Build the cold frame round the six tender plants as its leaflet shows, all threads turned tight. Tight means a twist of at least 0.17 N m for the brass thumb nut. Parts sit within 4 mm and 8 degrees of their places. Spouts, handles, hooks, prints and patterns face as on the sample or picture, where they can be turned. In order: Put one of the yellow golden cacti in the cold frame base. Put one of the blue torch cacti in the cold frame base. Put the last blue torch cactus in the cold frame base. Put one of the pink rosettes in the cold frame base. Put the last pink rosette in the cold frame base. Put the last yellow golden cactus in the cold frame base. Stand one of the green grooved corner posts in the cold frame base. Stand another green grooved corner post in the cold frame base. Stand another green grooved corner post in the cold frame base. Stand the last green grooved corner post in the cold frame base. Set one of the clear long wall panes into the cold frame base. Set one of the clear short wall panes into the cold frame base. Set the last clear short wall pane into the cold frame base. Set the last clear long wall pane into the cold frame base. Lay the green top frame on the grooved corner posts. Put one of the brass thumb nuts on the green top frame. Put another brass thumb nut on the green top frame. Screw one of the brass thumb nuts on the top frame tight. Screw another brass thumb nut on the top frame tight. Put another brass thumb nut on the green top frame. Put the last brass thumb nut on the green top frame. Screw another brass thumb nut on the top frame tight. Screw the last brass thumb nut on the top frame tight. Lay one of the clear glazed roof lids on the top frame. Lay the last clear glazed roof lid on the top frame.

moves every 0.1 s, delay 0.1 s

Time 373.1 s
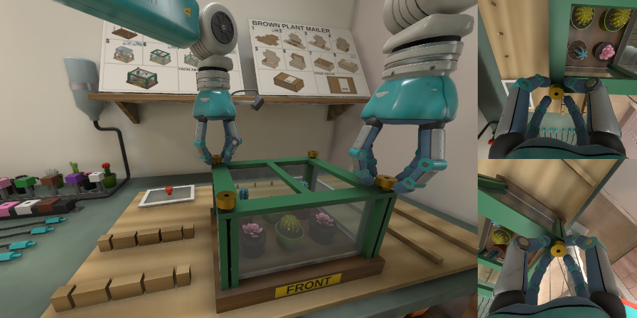C517 R551522302500600500512499401033t500477623i524500623m500523624r476500623e614436286 L487523331500600500591500459033t500523623i523500623m500477623r477500623e436461280

R501499499500445500500 L500498499500442500500
R500499499500445500500e502503500 L500499499500442500500
R500499499500446500500 L500499499500442500500
R500498499500446500500 L499498499500442500500
R500499499500445500500e502503501 L500498499500442500500
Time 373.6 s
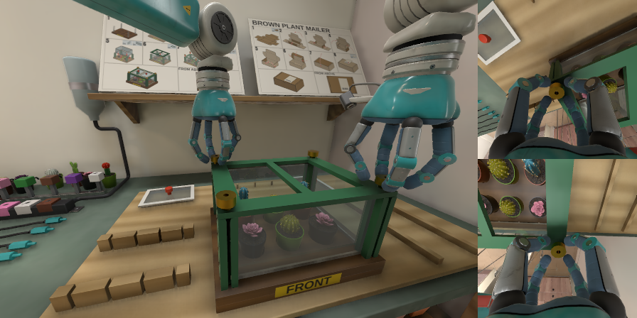C517 R551522302501600500591499458033t500477623i523500623m500523624r476500623e615438286 L486522331500600500579500561033t500523623i523500623m500477623r477500623e437459280

R500499499499445500500 L500499499500442500500
R500499499499445500500 L500499499500442500500
R500499500500446501500e502503500 L500499500500442500500
R501499499500446501500 L501498500500443500500
R501498499500445500500 L500498499500443500500
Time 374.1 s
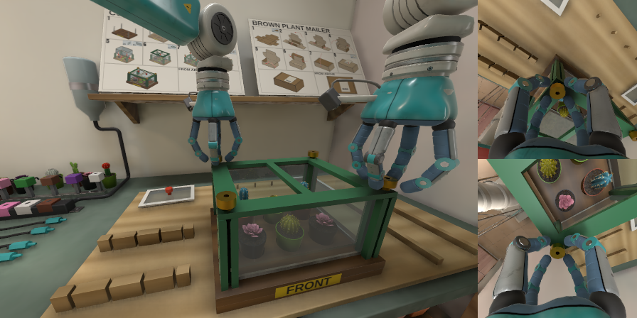C517 R551522302500600499584500555033t500477623i523500623m500523624r476500623e616440287 L487523331500600500484500599033t500523623i523500623m500477623r477500623e438456279

R500498499500445500500 L500499499500442500500
R500499499500445500500e501502500 L500499499499442500500e507491497
R500499499500445500500 L500499499499442500500
R500498499500445500500 L500498499500442501500
R500498499500446500500e502501500 L500498499500442501500
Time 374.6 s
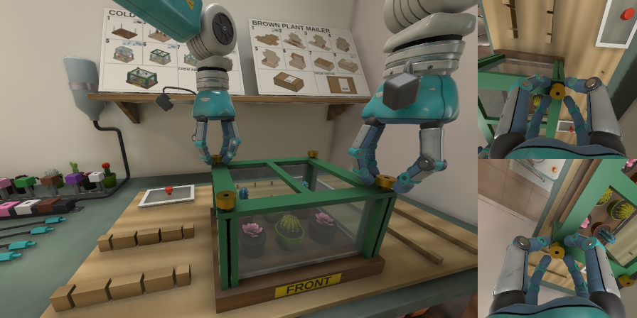C517 R551522302500600499497501600033t500477623i523500623m500523624r476500623e617442287 L486523331500600500406500534033t500523623i523500623m500477623r477500623e441451278

R501499499500446500500 L500498499500442500500
R500499499500445500500 L500498499500446500500
R500499499500445500500e501503501 L500499499500466500500
R500499500500449500500
R500499500500468500500 L500499499500498500500
